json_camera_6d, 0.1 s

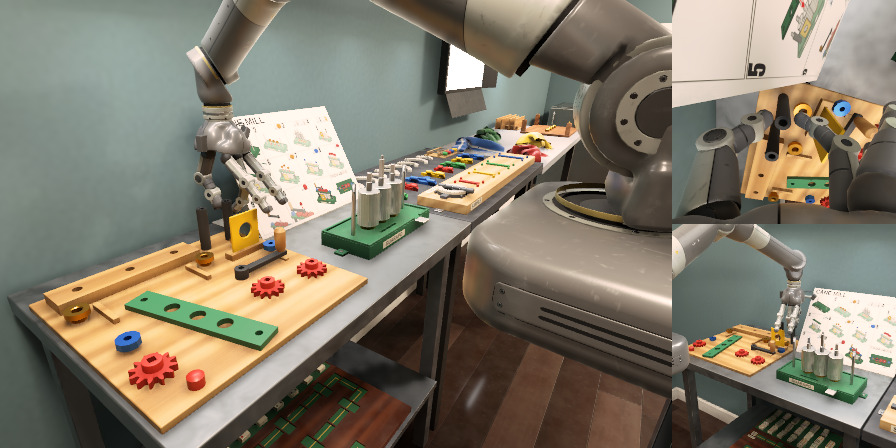R -241 -51 883, 0 93 36, 91 15 -38, 28, tips 0 -27 176, 30 124 157, 0 24 178, -30 124 157. Base. Camera 384, 0 -93 -37
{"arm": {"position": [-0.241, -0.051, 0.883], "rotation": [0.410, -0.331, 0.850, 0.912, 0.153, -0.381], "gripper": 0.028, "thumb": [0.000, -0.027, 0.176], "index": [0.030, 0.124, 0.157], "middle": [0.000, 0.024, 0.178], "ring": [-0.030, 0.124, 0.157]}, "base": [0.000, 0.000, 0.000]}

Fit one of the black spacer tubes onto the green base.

{"arm": {"position": [-0.241, -0.051, 0.883], "rotation": [0.410, -0.332, 0.850, 0.912, 0.153, -0.381], "gripper": 0.019, "thumb": [0.000, -0.022, 0.176], "index": [0.030, 0.125, 0.157], "middle": [0.000, 0.018, 0.178], "ring": [-0.030, 0.124, 0.157]}, "base": [0.000, 0.000, 0.000]}
